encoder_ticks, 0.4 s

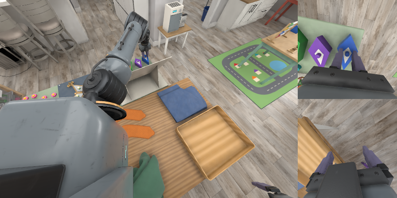R joints 41 -13 9 79 -36 -115 34, 628 -159 146, 14 2 -99, -2 -100 -2, 94. L joints 108 69 136 45 40 45 70, 187 861 49, 0 0 -100, 92 39 0, 30. Torso joints 473. Base. Head 86 63. Camera 165 63 706, 3 45 -89, 100 -7 0
2514,1905,2149,2946,1636,742,2435,94,3282,2836,3590,2560,2500,2557,2843,30,473,0,0,2048,3025,2764

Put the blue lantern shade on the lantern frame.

2514,1905,2149,2946,1636,742,2435,94,3282,2836,3591,2559,2500,2557,2843,0,473,0,0,2048,3025,2764
